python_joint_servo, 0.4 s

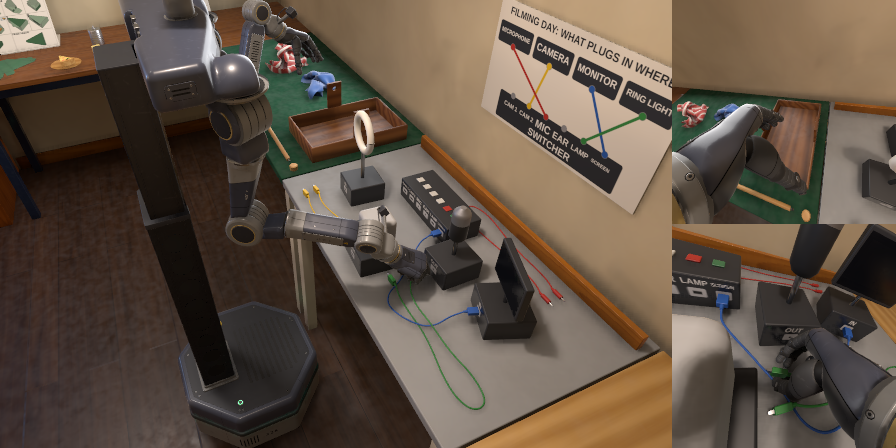R joints 63 -2 -31 85 19 -47 -4, 452 -345 26, 15 25 -96, 86 -52 0, 22, tips 15 28 124, 24 65 126, 6 65 126, -10 40 66, -22 39 60. L joints 34 31 0 123 21 -112 25, 441 331 361, 24 -35 -91, -82 -57 0, 96, tips 15 12 123, 21 -106 124, 4 -106 125, -13 -107 122, -28 -104 102. Torso joints 732. Base. Camera -93 -1088 1011, 30 68 -67, 91 -41 -1
right.servo_j([1.103, -0.029, -0.543, 1.485, 0.324, -0.823, -0.062])
right.gripper.move(0.022)
right.move_thumb(0.015, 0.028, 0.124)
right.move_index(0.024, 0.065, 0.126)
right.move_middle(0.006, 0.065, 0.126)
right.move_ring(-0.010, 0.040, 0.066)
right.move_little(-0.022, 0.039, 0.060)
left.servo_j([0.593, 0.533, -0.004, 2.155, 0.362, -1.959, 0.433])
left.gripper.move(0.096)
left.move_thumb(0.015, 0.012, 0.123)
left.move_index(0.021, -0.106, 0.124)
left.move_middle(0.004, -0.106, 0.125)
left.move_ring(-0.013, -0.107, 0.122)
left.move_little(-0.028, -0.104, 0.102)
torso.move(0.732)
base.move(0.000, 0.000, 0.000)

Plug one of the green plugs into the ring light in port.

right.servo_j([1.102, -0.031, -0.541, 1.468, 0.329, -0.805, -0.072])
right.gripper.move(0.020)
right.move_thumb(0.015, 0.030, 0.124)
right.move_index(0.024, 0.063, 0.126)
right.move_middle(0.006, 0.063, 0.126)
right.move_little(-0.021, 0.040, 0.059)
